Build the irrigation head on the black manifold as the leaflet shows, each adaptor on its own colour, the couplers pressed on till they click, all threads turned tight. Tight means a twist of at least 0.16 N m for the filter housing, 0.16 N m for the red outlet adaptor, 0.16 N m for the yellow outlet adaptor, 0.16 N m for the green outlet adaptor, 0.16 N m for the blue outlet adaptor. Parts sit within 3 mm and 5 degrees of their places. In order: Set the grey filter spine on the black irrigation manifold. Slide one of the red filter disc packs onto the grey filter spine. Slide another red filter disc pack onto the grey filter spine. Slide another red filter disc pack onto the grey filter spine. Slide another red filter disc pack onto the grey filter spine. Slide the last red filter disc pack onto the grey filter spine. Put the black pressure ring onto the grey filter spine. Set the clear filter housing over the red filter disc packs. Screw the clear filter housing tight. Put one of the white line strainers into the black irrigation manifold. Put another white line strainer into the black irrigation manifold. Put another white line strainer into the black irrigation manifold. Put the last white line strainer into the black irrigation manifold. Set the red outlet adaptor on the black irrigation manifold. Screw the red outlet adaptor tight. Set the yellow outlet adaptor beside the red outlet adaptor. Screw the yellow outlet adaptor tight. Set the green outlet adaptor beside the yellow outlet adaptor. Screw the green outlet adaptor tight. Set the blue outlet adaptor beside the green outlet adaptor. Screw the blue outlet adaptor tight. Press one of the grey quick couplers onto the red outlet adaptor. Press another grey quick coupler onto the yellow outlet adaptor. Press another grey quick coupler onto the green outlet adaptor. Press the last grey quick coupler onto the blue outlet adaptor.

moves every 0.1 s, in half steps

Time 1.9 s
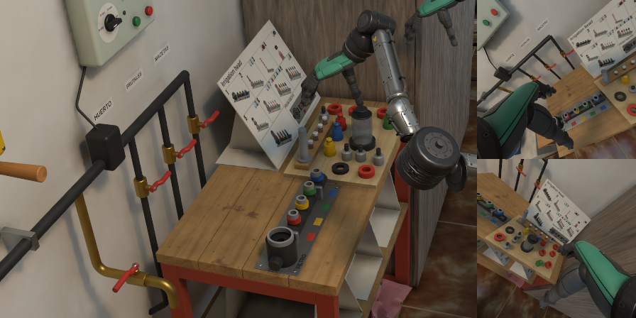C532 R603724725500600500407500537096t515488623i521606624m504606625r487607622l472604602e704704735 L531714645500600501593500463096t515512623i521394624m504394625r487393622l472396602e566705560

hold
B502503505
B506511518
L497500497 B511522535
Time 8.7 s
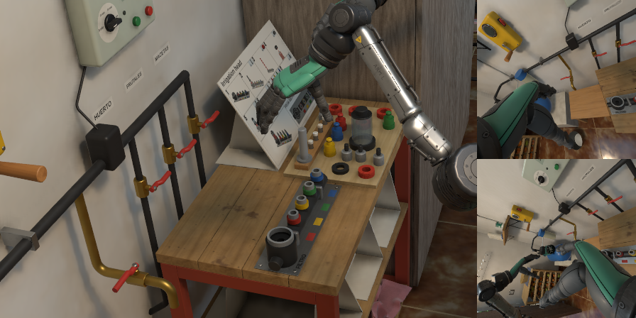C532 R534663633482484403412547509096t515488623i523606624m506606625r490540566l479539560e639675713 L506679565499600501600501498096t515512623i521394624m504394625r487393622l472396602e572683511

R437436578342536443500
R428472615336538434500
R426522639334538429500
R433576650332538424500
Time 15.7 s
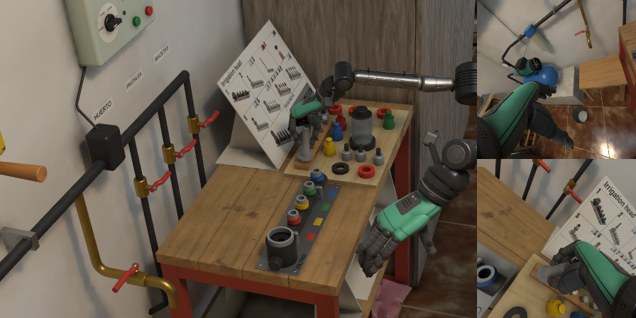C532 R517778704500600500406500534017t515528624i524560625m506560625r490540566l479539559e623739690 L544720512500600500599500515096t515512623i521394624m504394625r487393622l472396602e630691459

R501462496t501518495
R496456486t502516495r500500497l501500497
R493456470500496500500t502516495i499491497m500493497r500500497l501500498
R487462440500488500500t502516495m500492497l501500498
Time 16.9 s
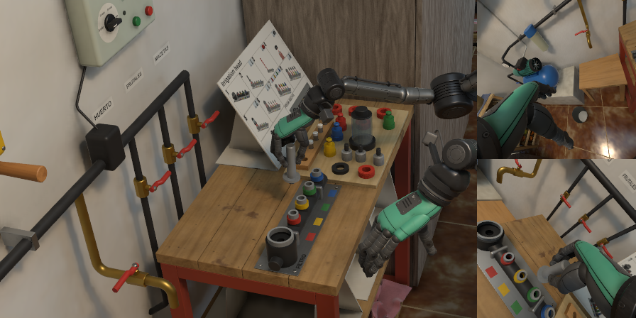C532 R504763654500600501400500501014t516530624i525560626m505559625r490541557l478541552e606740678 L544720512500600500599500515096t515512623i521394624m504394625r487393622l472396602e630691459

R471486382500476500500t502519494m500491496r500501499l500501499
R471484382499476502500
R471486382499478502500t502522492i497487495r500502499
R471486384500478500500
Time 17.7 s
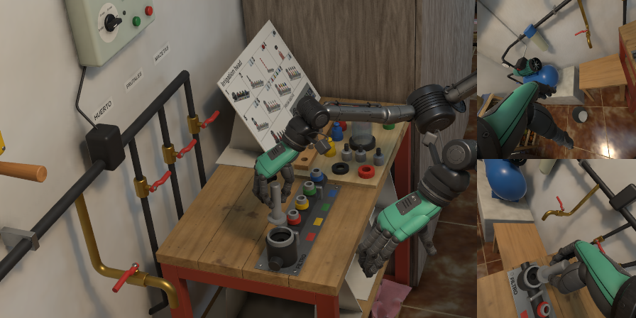C532 R493760610500600501404500471014t515531624i525560626m506559625r490543555l478542551e589734655 L544720512500600500599500515096t515512623i521394624m504394625r487393622l472396602e630691459

R495520477498496499500
R498514495
R500504500
R501500503499500502500
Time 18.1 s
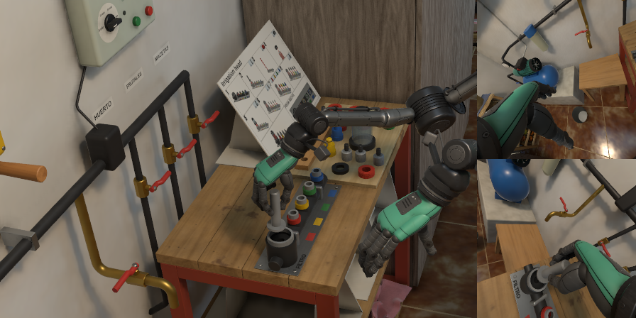C532 R493763609500600500405500470014t515531624i525560626m506559625r490543555l478542551e588734653 L544720512500600500599500515096t515512623i521394624m504394625r487393622l472396602e630691459

hold
R500500500
R500500500
R503512503499500496500
R507524509499500491500
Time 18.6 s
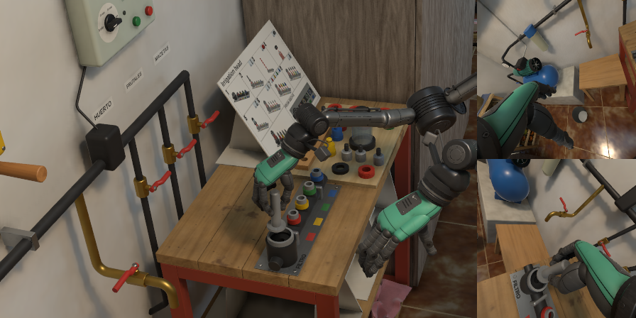C532 R493764609501600500405501470014t515531624i525560626m506559625r490543555l478542551e588735654 L544720512500600500599500515096t515512623i521394624m504394625r487393622l472396602e630691459

R506536508498500493500
R501540504
R500534500
R500522500
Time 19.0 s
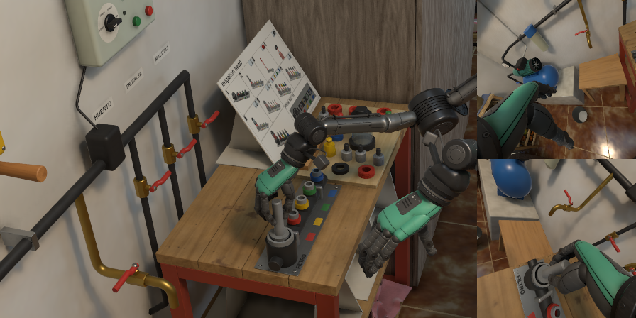C532 R494772610504600499405504470014t515531624i525560626m506559625r490543555l478542551e590736653 L544720512500600500599500515096t515512623i521394624m504394625r487393622l472396602e630691459

R500516500
R500516500
R500512500
R500506500
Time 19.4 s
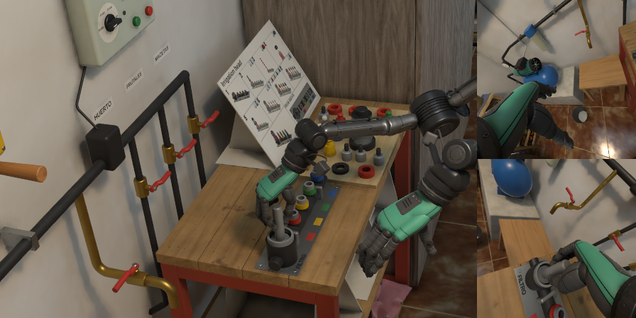C532 R494775610504600499405503470014t515531624i525560626m506559625r490543555l478542551e590737653 L544720512500600500599500515096t515512623i521394624m504394625r487393622l472396602e630691459

R500502500
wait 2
R500500500t501511497i498493498m500495498
R500498500t500499500i500499500m500499500
Ri500501500m500501500
R500496500t500499500i500502500m500502500
R502484501t500499500i500502500m500503500
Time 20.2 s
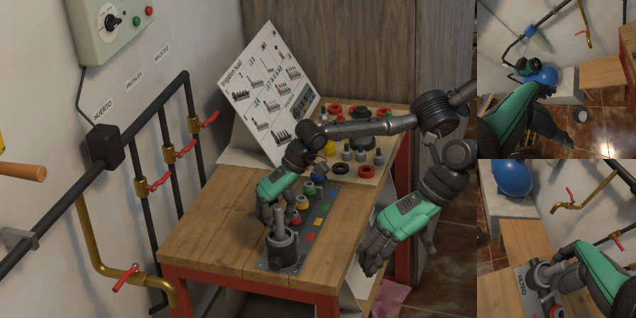C532 R494775610504600499405503470018t515528624i525562626m506561626r490543555l478542551e590737653 L544720512500600500599500515096t515512623i521394624m504394625r487393622l472396602e630691459

R502466501t500498500i500503500m500503500
R503444503t500492500i500510499m500510499r500498504l500499503
R509426510500502500500t500487500i499514499m500514499
R527418531500508500500t500485500i499515499m500516500r500498507l501498506
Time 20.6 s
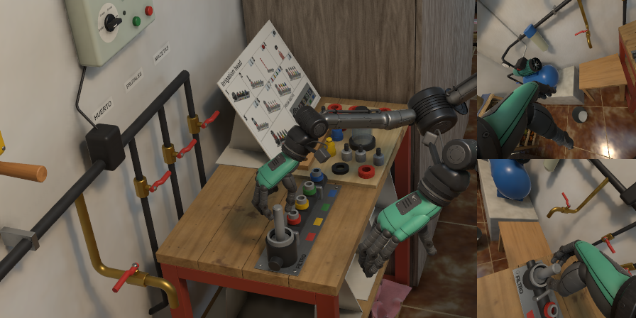C532 R495764611503600499404503471034t515521624i524571625m506570625r490542558l478541553e589735655 L544720512500600500599500515096t515512623i521394624m504394625r487393622l472396602e630691459

R549422555500514500500t500491500r500500504l500499503e518502553
R568452579500520500500m501505500r500500504l500500503
R580480593501522498500r500500502l500500502
R584502599501524498500r500500502
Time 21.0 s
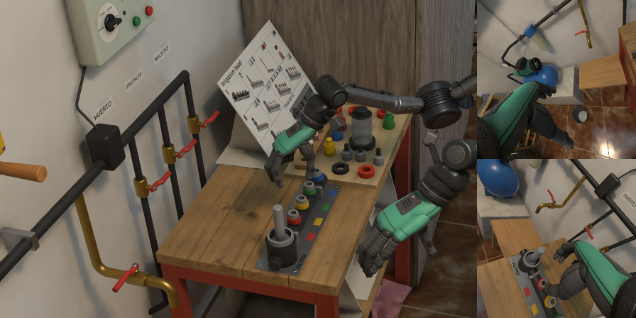C532 R507753625502600499401502483053t515512624i524581625m506580625r490541564l478540557e597739667 L544720512500600500599500515096t515512623i521394624m504394625r487393622l472396602e630691459

R582508599501524498500r500500502
R582510599501524498500l501500501
R582510599501522498500r500499501
R584510599503522499500r500499501
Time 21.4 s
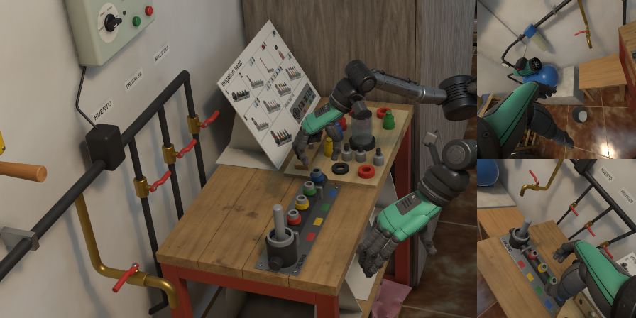C532 R524754645501600499400501500053t515512624i524581625m507581625r490541565l479540559e614743681 L544720512500600500599500515096t515512623i521394624m504394625r487393622l472396602e630691459

R584510599502524501500l500499501
R583510597500524500500
R583510597501524498500
R582516599501524498500e608496519
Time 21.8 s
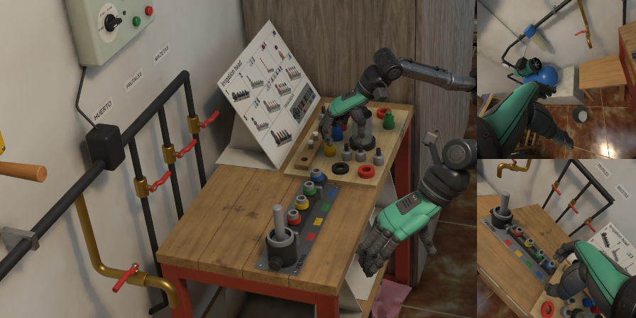C532 R539756663500600499401500515053t515512624i524581625m507581625r490540566l479539560e636742691 L544720512500600500599500515096t515512623i521394624m504394625r487393622l472396602e630691459

R579528595503524499500e610502500
R567556581503524499500
R552580565502522501500
R532588541500516500500
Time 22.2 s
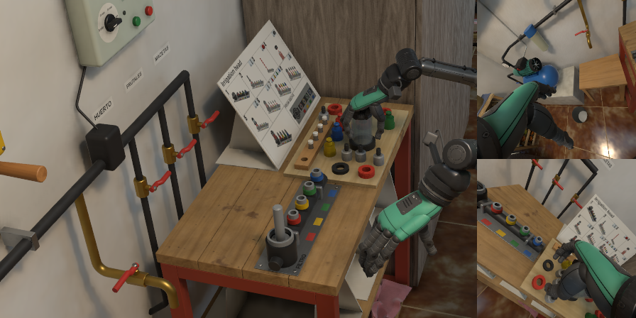C532 R555766682499600500405499533053t515512624i524581625m507581625r490540566l479539560e657744688 L544720512500600500599500515096t515512623i521394624m504394625r487393622l472396602e630690459

R514582520
R502562505
R501542503
R500520500
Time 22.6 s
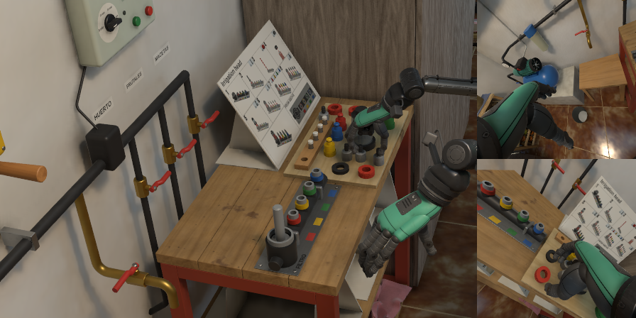C532 R557779684500600500407500536053t515512624i524581625m507581625r490540566l479539560e662745684 L544720512500600500599500515096t515512623i521394624m504394625r487393622l472396602e630690459

hold
R500500500
hold
R500502500
R499518504
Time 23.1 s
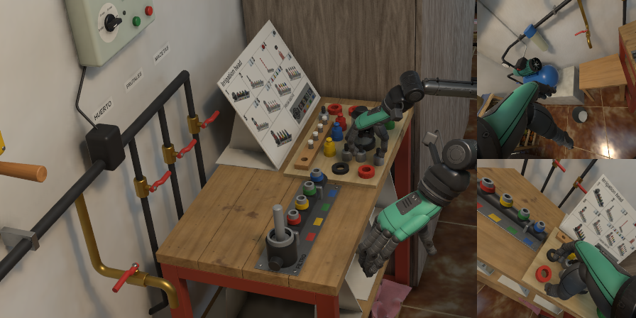C532 R557780684500600500407500536053t515512624i524581625m507581625r490540566l479539560e663746684 L544720512500600500599500515096t515512623i521394624m504394625r487393622l472396602e630690459

R496538505
R497552503
R497556501
R499546502
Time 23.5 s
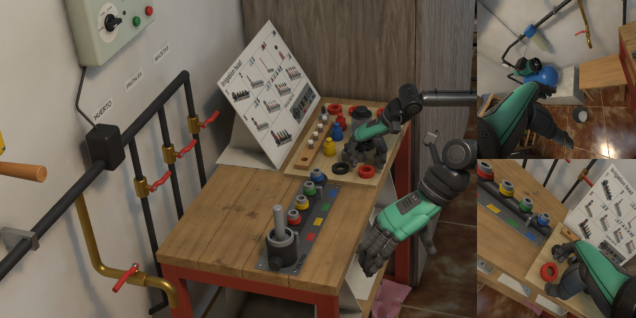C532 R556791685500600500407500536053t515512624i524581625m507581625r490540566l479539560e663747682 L544720512500600500599500515096t515512623i521394624m504394625r487393622l472396602e630690459

R500530500
R500512500
hold
R502500501
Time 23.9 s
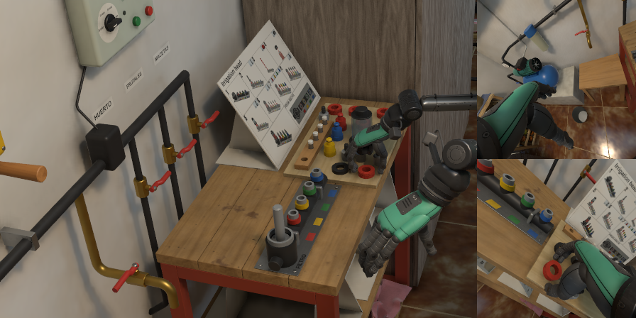C532 R556794685500600500407500536053t515512624i524581625m507581625r490540566l479539560e663748681 L544720512500600500599500515096t515512623i521394624m504394625r487393622l472396602e630690459

hold
R500500500t500503500i500497500m500498500
Rt500509500i500492500m500492500
R500502500t500512500i500488500m500488500
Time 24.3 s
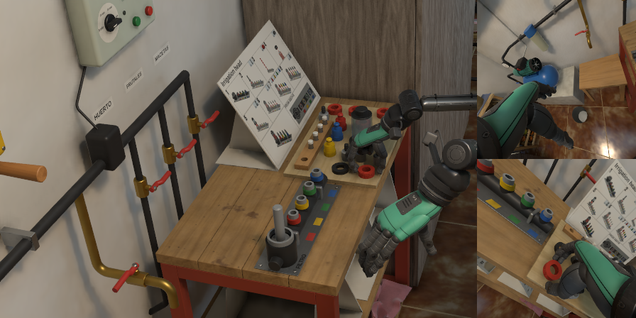C532 R556794685500600500407500536043t515517624i524576625m507576625r490540566l479539560e663748681 L544720512500600500599500515096t515512623i521394624m504394625r487393622l472396602e630690459

Rt500511500i500489500m500488500
Rt500501500i500500501m499500500
R500500500t501507499i499500500m500500499r500500498l500501498
Rt501513497i499497499m500498498r500500497l501500497
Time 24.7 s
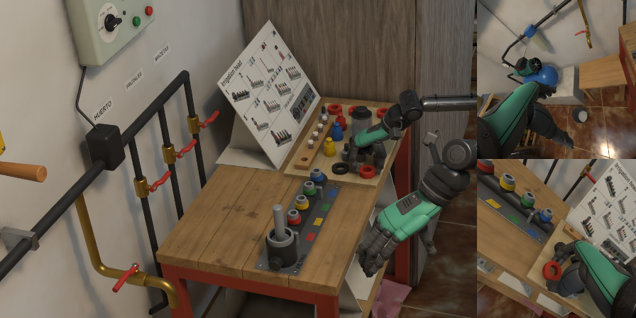C532 R556794685500600500407500536037t515521624i524573626m506573625r490540565l478539559e663748681 L544720512500600500599500515096t515512623i521394624m504394625r487393622l472396602e630690459

Ri499494498m500495498l501501497
R500498500t501513497i499491498m500492498r500500497l501501497
R499486497r500500497
R496472494r500500497l500500498
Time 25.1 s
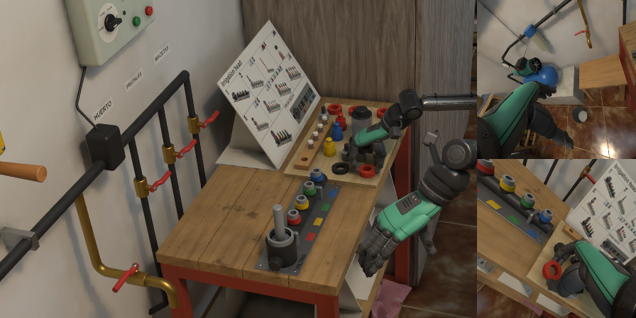C532 R556792685500600500407500536035t515522624i523572625m506571625r490540561l479540555e663748681 L544720512500600500599500515096t515512623i521394624m504394625r487393622l472396602e630690459

R484458480500496500500r500500497l500500498
R469452462500490500500
R452450439500484500500m500494499r500501497l500501498
R438450423500480500500
